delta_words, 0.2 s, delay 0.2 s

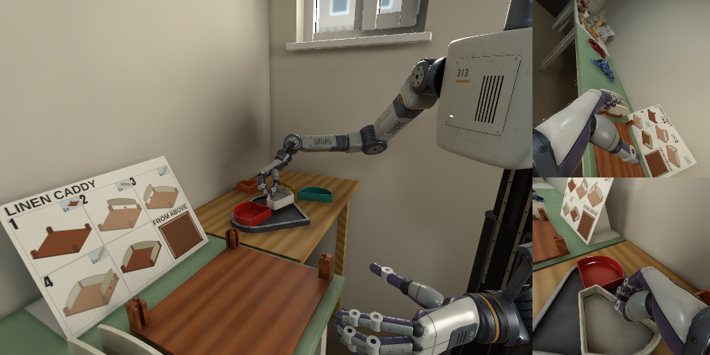R 3 430 1025, 5 88 -48, -100 1 -7, 0, tips 16 40 123, 21 54 125, 4 51 125, -13 47 121, -28 50 110. L 131 296 336, -78 -1 63, 62 -8 78, 96, tips 15 12 123, 21 -106 124, 4 -106 125, -13 -107 122, -28 -104 102. Base. Camera 494, -1 33 94, 100 2 0

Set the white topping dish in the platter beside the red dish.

R right 1 down 10 tipaway 0t502534481i498479490m500491496r501494497l500500500 L right 0 B500500500
